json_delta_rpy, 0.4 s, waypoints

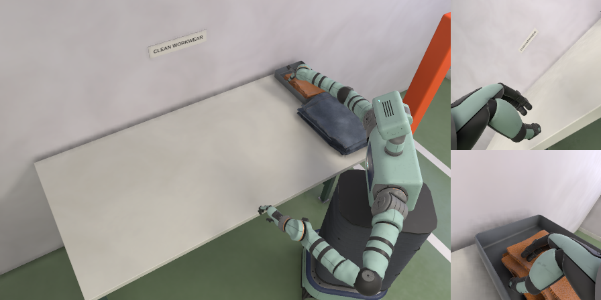R 449 -818 38, 51 -16 -85, -42 -91 -8, 40, tips 12 14 104, 18 65 106, 3 68 105. L 520 228 133, 41 -30 -86, -70 51 -50, 26, tips 13 -20 104, 18 -59 106, 4 -59 105. Base. Camera 590 1148 1554, 8 -66 -75, -99 -15 3

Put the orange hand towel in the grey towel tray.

{"right": {"position": {"x": -0.2, "y": -1.3, "z": 8.0}, "grip": 0.47, "thumb": {"thumb_x": 0.1, "thumb_y": -0.1, "thumb_z": 0.0}, "index": {"index_x": 0.0, "index_y": 0.4, "index_z": 0.0}, "middle": {"middle_x": 0.0, "middle_y": -4.1, "middle_z": 0.3}}, "left": {"position": {"x": 0.1, "y": 0.1, "z": -0.1}, "rotation": {"roll": -0.1, "pitch": 0.0, "yaw": 0.0}, "grip": 0.31, "thumb": {"thumb_x": 0.1, "thumb_y": 0.3, "thumb_z": 0.0}, "index": {"index_x": 0.0, "index_y": -0.1, "index_z": 0.0}, "middle": {"middle_x": 0.0, "middle_y": -0.1, "middle_z": 0.0}}, "base": {"forward": 0.0, "left": -0.1, "turn_left": 0.0}}
